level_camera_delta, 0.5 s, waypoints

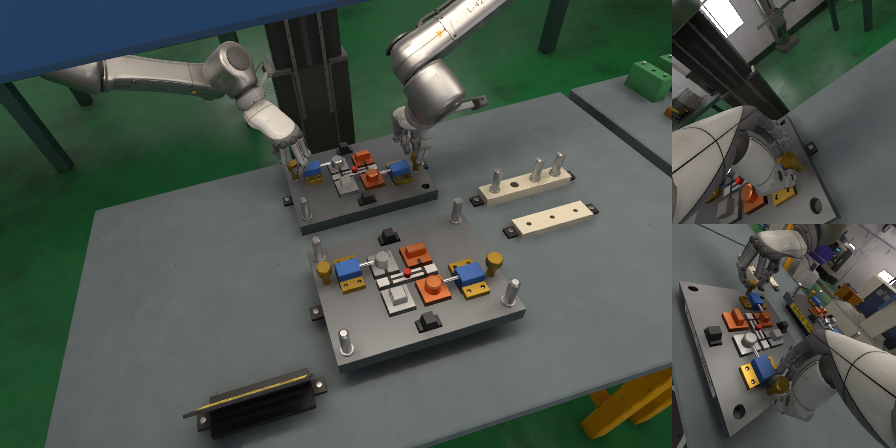R -163 566 702, -1 100 0, 74 0 -67, 28, tips 15 28 133, 26 73 135, 7 72 134, -11 46 62. L 108 562 696, 1 100 1, 27 0 -96, 28, tips 15 -29 134, 26 -73 135, 6 -73 135, -11 -46 62. Base. Camera 643, -8 74 67, 99 11 0

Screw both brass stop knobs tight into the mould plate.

R500498500501386499505t500498501i500502500m500504501r500498509 L501500500498386500505t500502500i500498500m501497500r500502508 B500500500
